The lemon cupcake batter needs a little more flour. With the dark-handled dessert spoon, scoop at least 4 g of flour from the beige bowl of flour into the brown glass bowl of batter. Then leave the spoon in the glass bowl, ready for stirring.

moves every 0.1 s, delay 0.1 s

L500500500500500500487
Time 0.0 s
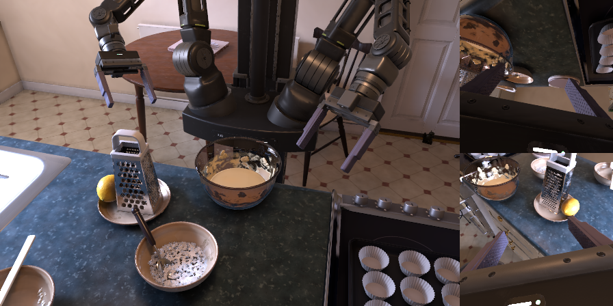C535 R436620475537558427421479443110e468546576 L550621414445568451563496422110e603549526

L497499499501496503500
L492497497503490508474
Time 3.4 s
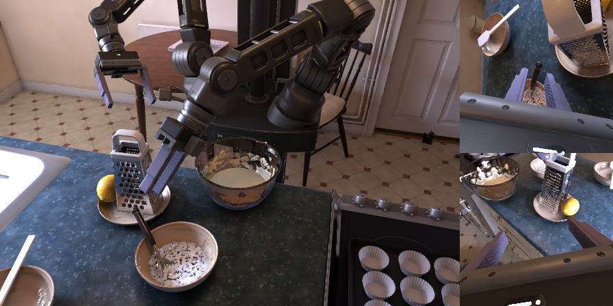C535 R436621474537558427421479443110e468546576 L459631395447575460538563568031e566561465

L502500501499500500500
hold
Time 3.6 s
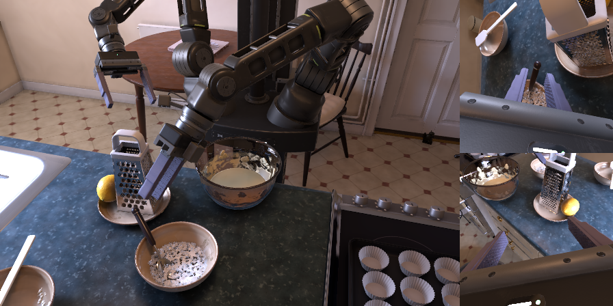C535 R436621475537558427421479443110e468546576 L460631395447575460538563567031e566561466

hold
hold
R501499501
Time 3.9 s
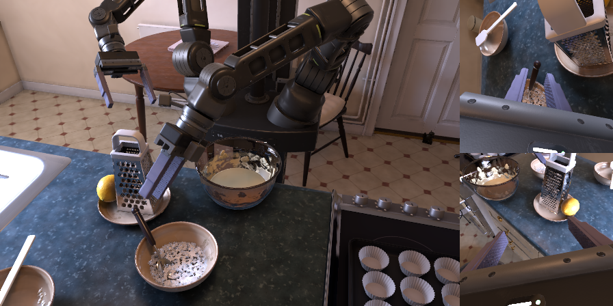C535 R436621474537558427421479443110e468546576 L460631395447575460538563567031e566560466

L501498501
hold
L501498501
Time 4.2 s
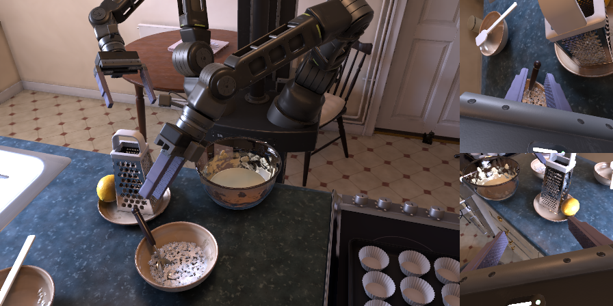C535 R436621475537558427421479443110e468546576 L460631395447575460538563567031e566560466

hold
hold
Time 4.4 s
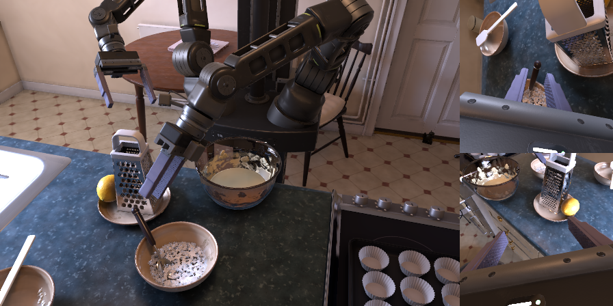C535 R436621475537558427421479443110e468546576 L460631395447575460538563567031e566560466

L496509496
L491519490499500499500
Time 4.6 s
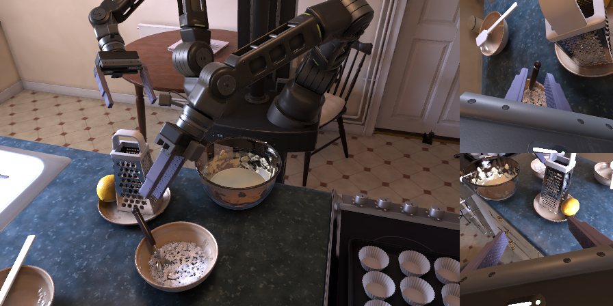C535 R436621475537558427421479443110e468546576 L459633394447575460538563567031e565561465

L488522488
L488520490500500500496
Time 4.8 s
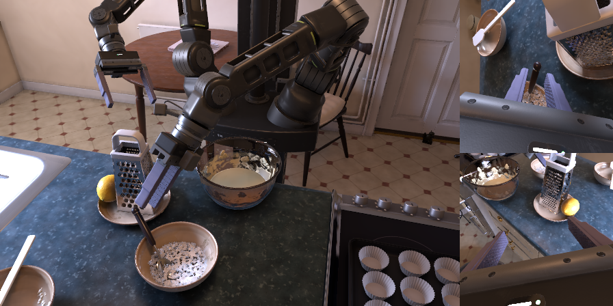C535 R436621475537558427421479443110e468546576 L457637392448575459539563567031e563563463

L490516492
L492512493
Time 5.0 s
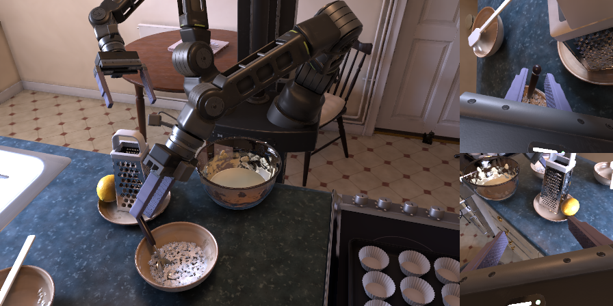C535 R436621474537558427421479443110e468546576 L454642389448575460539563567031e558567460

L496506496
L499501500
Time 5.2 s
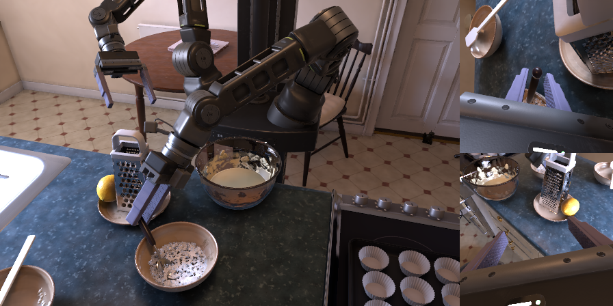C535 R436621474537558427421479443110e468546576 L452644388448575460539563567027e557569459

hold
L501499501499500500473
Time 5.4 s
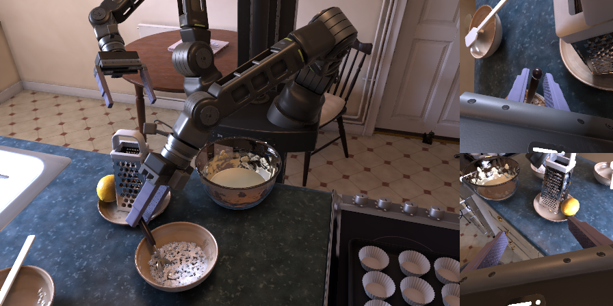C535 R436621475537558427421479443110e468546576 L452644388448575460539563567027e557569459

hold
hold
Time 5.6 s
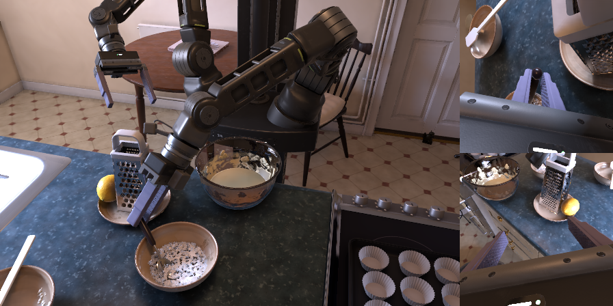C535 R436621475537558427421479443110e468546576 L452644388448575459539564566013e557569459

hold
hold
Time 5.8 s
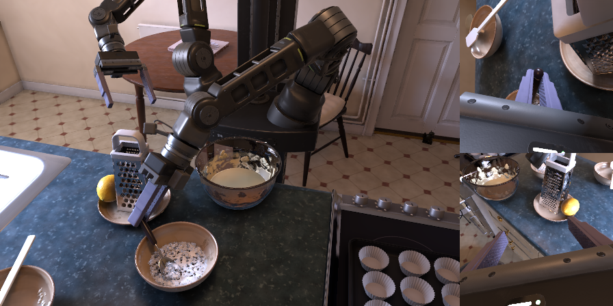C535 R436621475537558427421479443110e468546576 L452644388448575459539564566013e557569459

hold
hold
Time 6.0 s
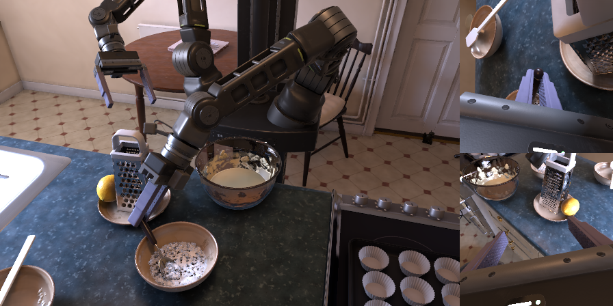C535 R436621475537558427421479443110e468546576 L452644388448575459539564566013e557569459

hold
hold
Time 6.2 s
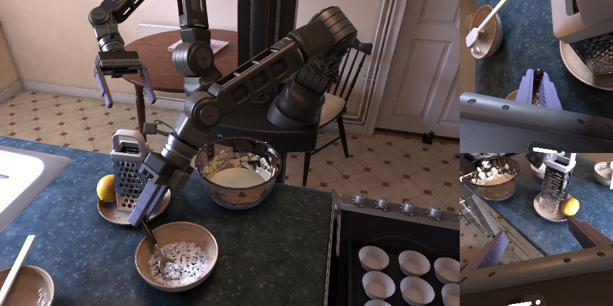C535 R436621475537558427421479443110e468546576 L452644388448575459539564566013e557569459

L507500501498504497500
L512501502496509494500
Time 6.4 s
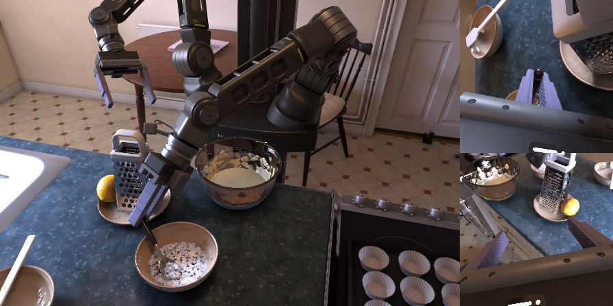C535 R436621475537558427421479443110e468546576 L453644388448575459542564564013e557569459

L514499501497511493500
L515496500498511493500
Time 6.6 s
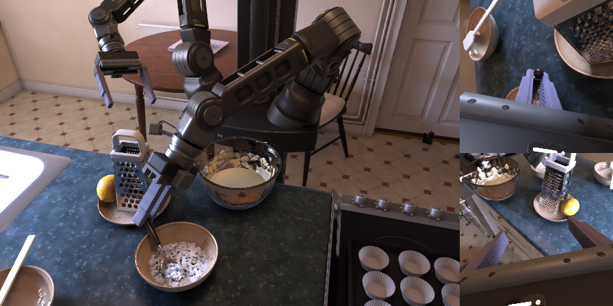C535 R436621475537558427421479443110e468546576 L456644388449577462551563559013e560569458

L515495499500510494500
L514495499500509494500
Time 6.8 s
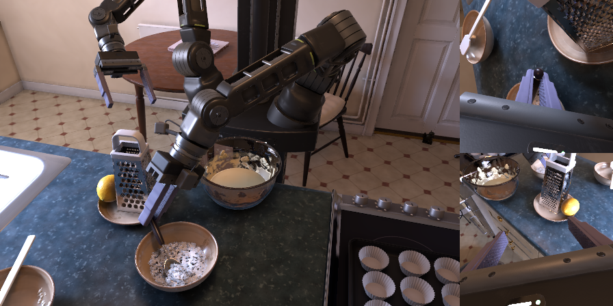C535 R436621475537558427421479443110e468546576 L459643388450579466558560554013e563571457

L512498499497507493500
L508500498494504492500
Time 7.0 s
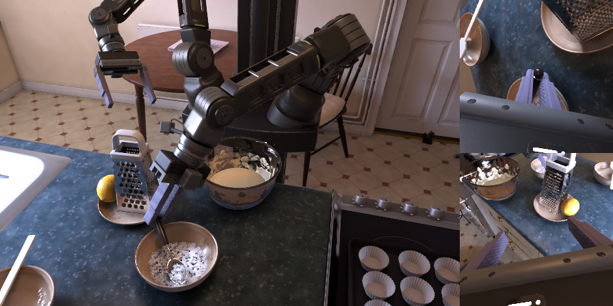C535 R436621474537558427421479443110e468546576 L462643388452581467565558550013e564571456

L504499500492502492500
L502496502491500494500
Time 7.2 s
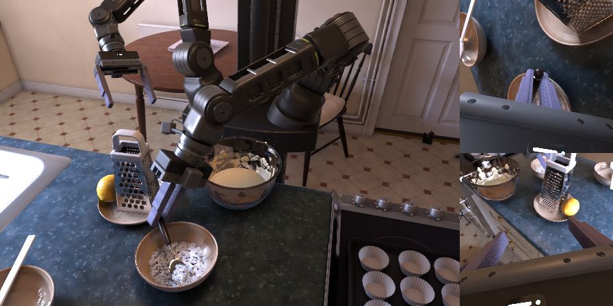C535 R436621475537558427421479443110e468546576 L463643387457582463569557545013e562570457

L501492504491500496500
L500489506493500496500
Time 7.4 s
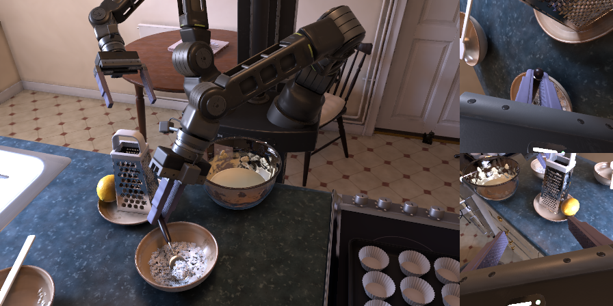C535 R436621475537558427421479443110e468546576 L463642388459581458571557541013e561567460

L500486508494500497500
L499485508495500498500
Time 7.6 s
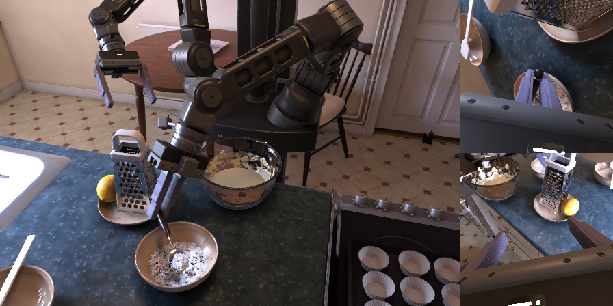C535 R436621475537558427421479443110e468546576 L462639390461580454572557539013e560564462

L501490506
L501496503
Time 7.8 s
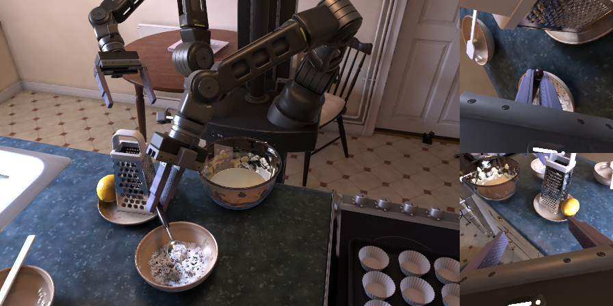C535 R436621475537558427421479443110e468546576 L462637391462579452573557537013e560563464

L501499501499500500500
hold
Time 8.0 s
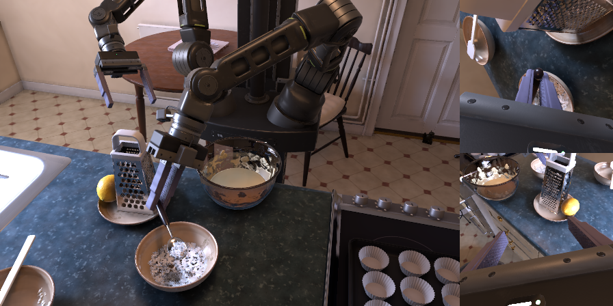C535 R436621474537558427421479443110e468546576 L462637391462579452573557537013e560562464

hold
hold
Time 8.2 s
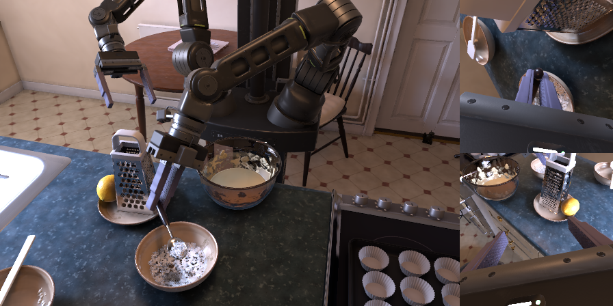C535 R436621475537558427421479443110e468546576 L462637391462579452573558537013e560562464

hold
hold
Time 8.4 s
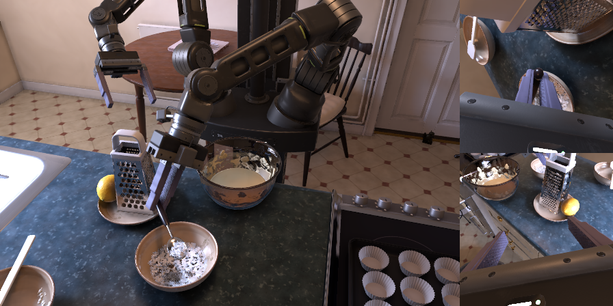C535 R436621475537558427421479443110e468546576 L462637391462579452573558537013e560562464

L497495505505497504500
L494492509510495507500
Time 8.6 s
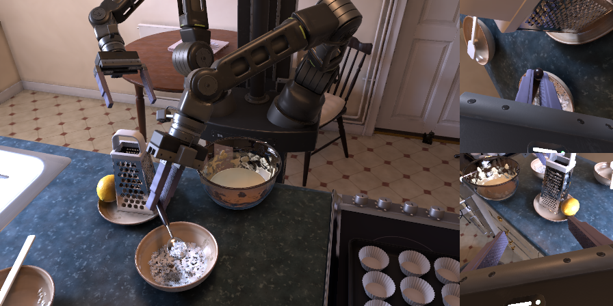C535 R436621475537558427421479443110e468546576 L462636392461580453571558540013e560562464

L494491511512494509500
L494491511513494510500
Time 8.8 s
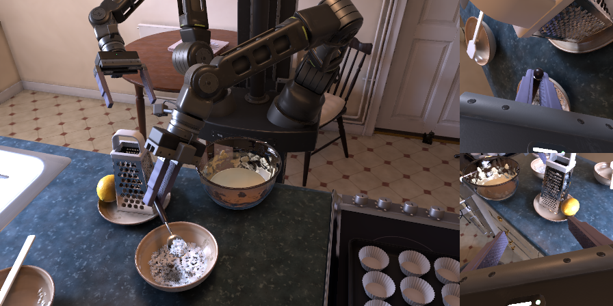C535 R436621475537558427421479443110e468546576 L460634394458581459565559549013e561563463

L494492510513494510500
L494494509513494510500
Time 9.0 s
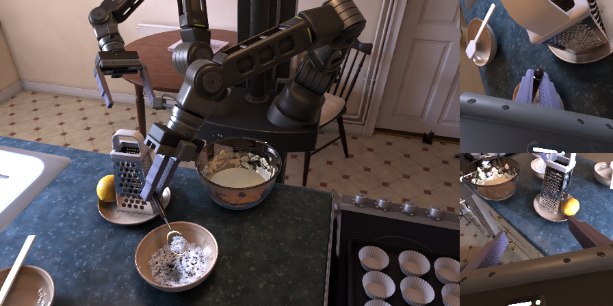C535 R436621475537558427421479443110e468546576 L458632396453581465558558558013e562564462

L495496508513493510500
L495498507513493511500
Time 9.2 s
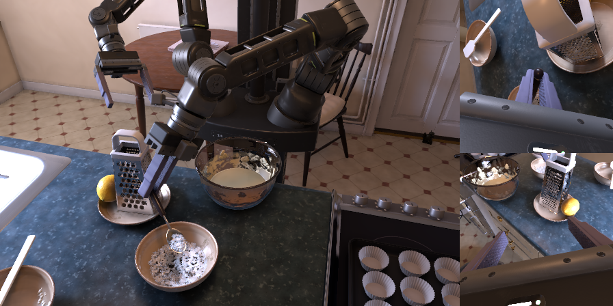C535 R436621475537558427421479443110e468546576 L457632397450581469552556564013e563565462

L495504505511494510500
L495509503508495508500
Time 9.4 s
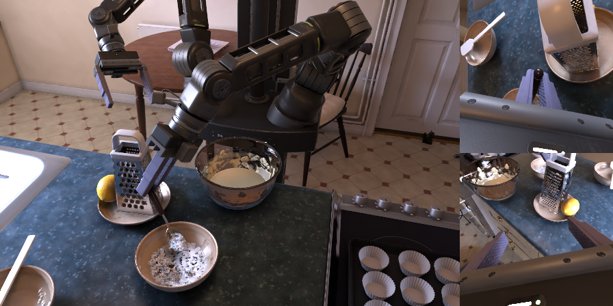C535 R436621475537558427421479443110e468546576 L456633399444579475542553574013e565567460

L498512501504496505500
L501512499500497502500
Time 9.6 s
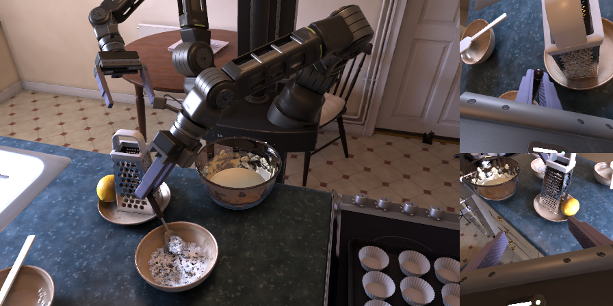C535 R436621474537558427421479443110e468546576 L455635399442578477538552577013e566568459

L505511497496499498500
L509510494494500495500
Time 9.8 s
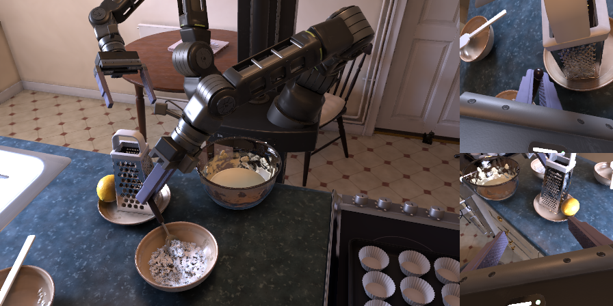C535 R436621474537558427421479443110e468546576 L456638398443578474537553576013e565568459

L511509493493500494500
L511508492493500495500
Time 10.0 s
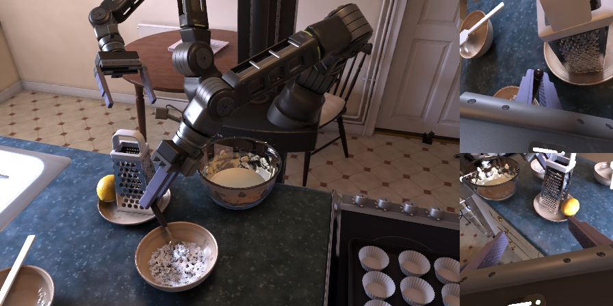C535 R436621475537558427421479443110e468546576 L458641396446579470540555573013e565567460

L511507492494500495500
L511507492493500494500
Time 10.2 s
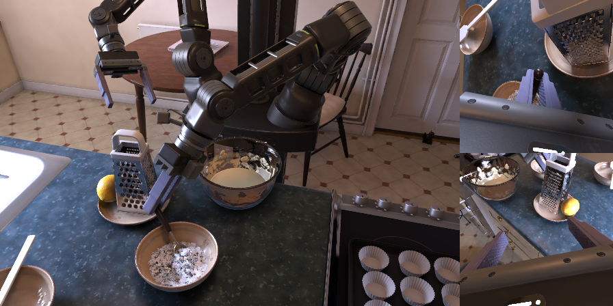C535 R436621475537558427421479443110e468546576 L460642395448579467541557571013e564566460

L509505494493500493500
L507502496495500492500
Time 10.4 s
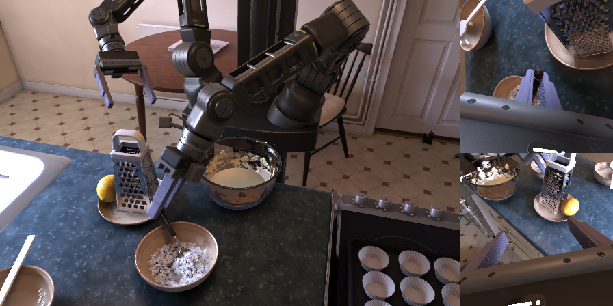C535 R436621474537558427421479443110e468546576 L462644393452579463544559568013e563565461

L507497496497501494500
L507494495499501496500
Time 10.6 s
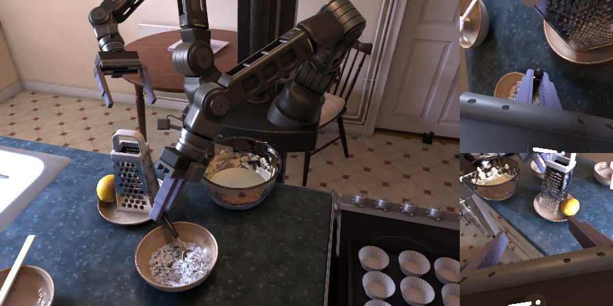C535 R436621475537558427421479443110e468546576 L463644391457581460549558566013e561564462

L507494496498501496500
L506497497496501494500
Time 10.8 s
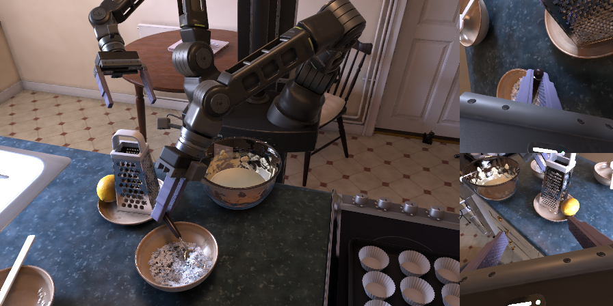C535 R436621475537558427421479443110e468546576 L464643390458582461550557565013e561565462

L503497499493500493500
L500497501492500493500
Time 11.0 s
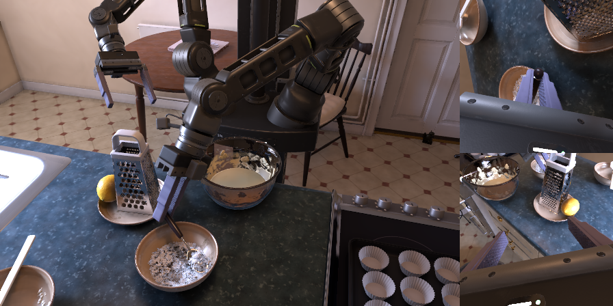C535 R436621474537558427421479443110e468546576 L465642390463582456554557562013e559563463

L498493502492500494500
L497490503492500494500
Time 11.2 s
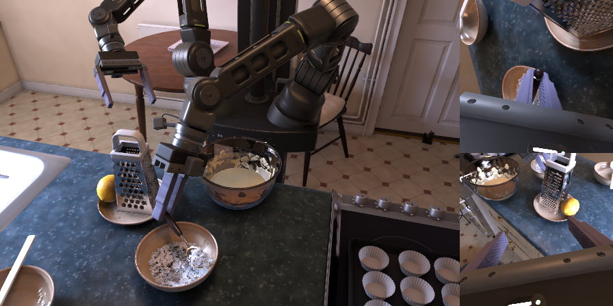C535 R436621475537558427421479443110e468546576 L465641390467581451557558558013e557562465

L495487504493500494500
L494486504494499496500
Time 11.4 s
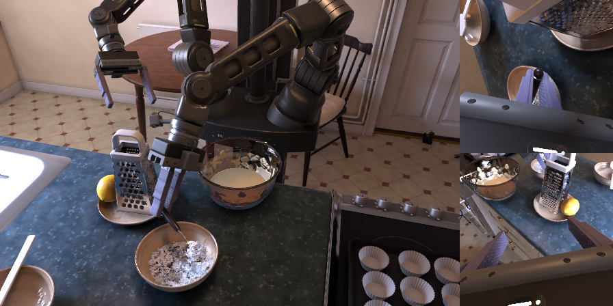C535 R436621475537558427421479443110e468546576 L463639391471580447560559555013e554561467

L497491503497499498500
L500496501499500499500
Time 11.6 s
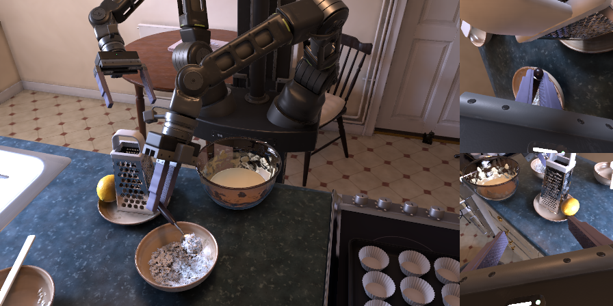C535 R436621475537558427421479443110e468546576 L462637391473579445560559554013e552560468

hold
hold
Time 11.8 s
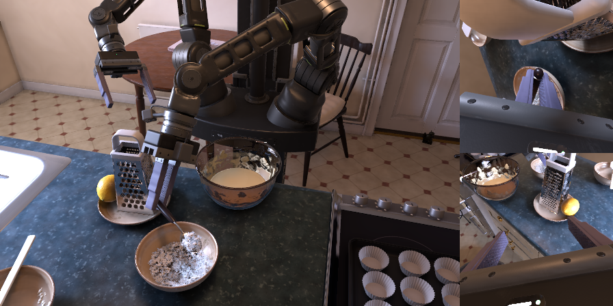C535 R436621475537558427421479443110e468546576 L462636391473579445561559554013e552560468

hold
hold
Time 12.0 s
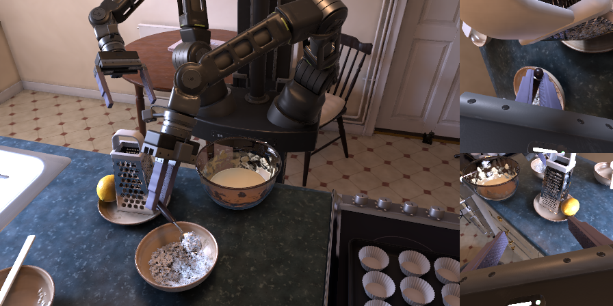C535 R436621475537558427421479443110e468546576 L462637391473579445561559554013e552560468

hold
hold
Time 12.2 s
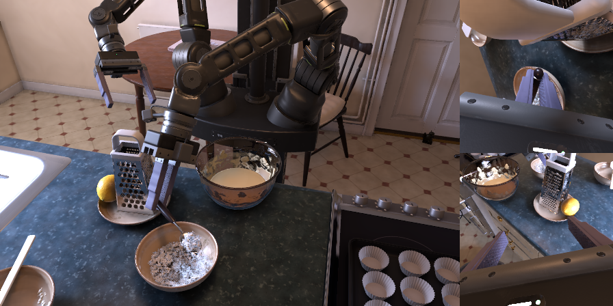C535 R436621475537558427421479443110e468546576 L462637391473579445561559554013e552560468

L506494502500498500500
L510488504500495500500
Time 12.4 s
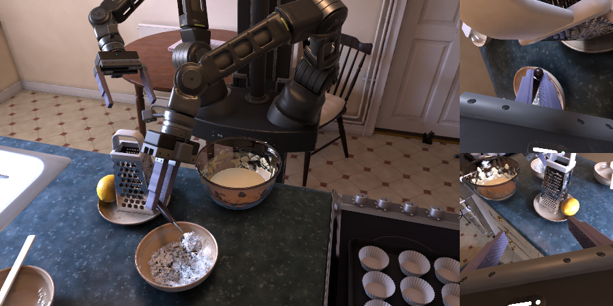C535 R436621474537558427421479443110e468546576 L463636391473579444560559554013e553560469

L511484510501493500500
L511484518501492500500
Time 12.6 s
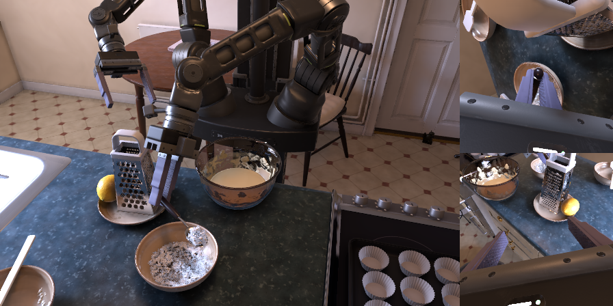C535 R436621475537558427421479443110e468546576 L466633393476579444557558558013e554558471

L510483524501490500500
L509484527501489499500
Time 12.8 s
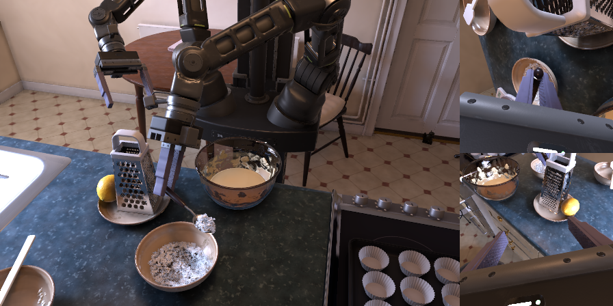C535 R436621475537558427421479443110e468546576 L468629398480579442552558562013e555555474

L507486529501489499500
L507487530502489499500
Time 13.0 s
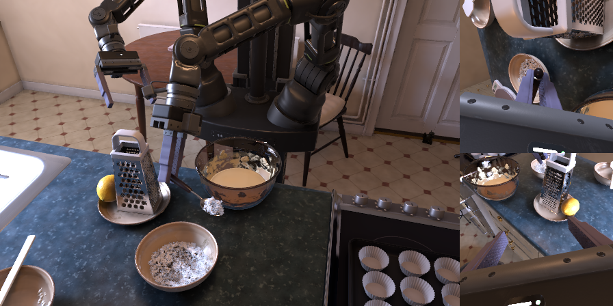C535 R436621475537558427421479443110e468546576 L469626404486580442547557567013e554553477

L507489530502489499500
L508492531501489500500
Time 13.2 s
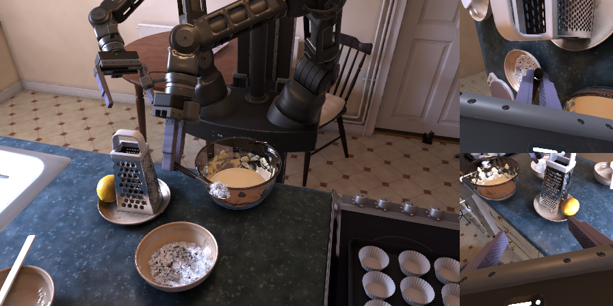C535 R436621475537558427421479443110e468546576 L470623411491581442541556572013e554551480

L508496531501489500500
L509500530502489500500
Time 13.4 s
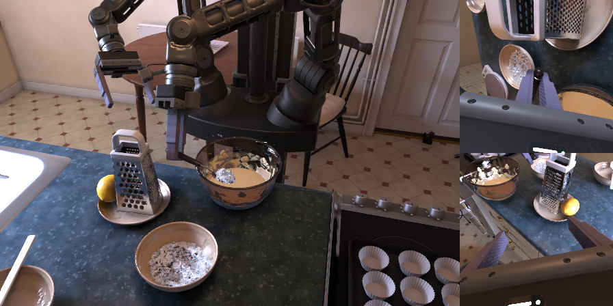C535 R436621475537558427421479443110e468546576 L472622418495581442535556575013e554550483

L509507525504491501500
L509510518507493503500
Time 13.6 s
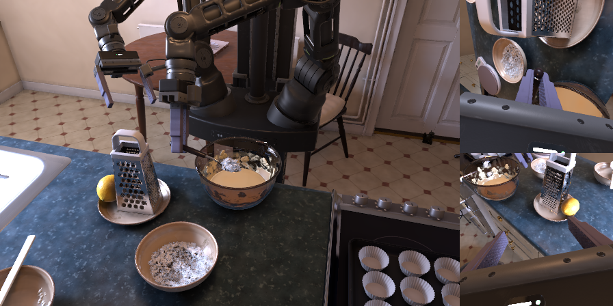C535 R436621475537558427421479443110e468546576 L474624424499582443529554579013e554549485

L508508512511496507500
L507503507513499510500
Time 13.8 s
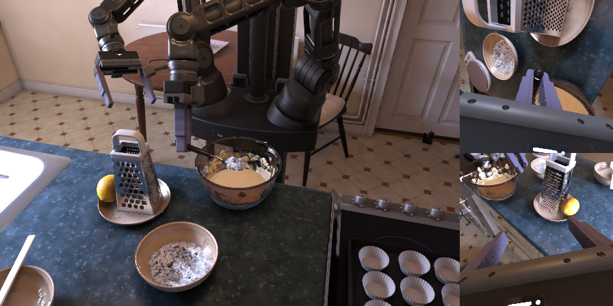C535 R436621475537558427421479443110e468546576 L475626426497586450523549584013e556548485

L507500504515500511500
L506499501515501511500
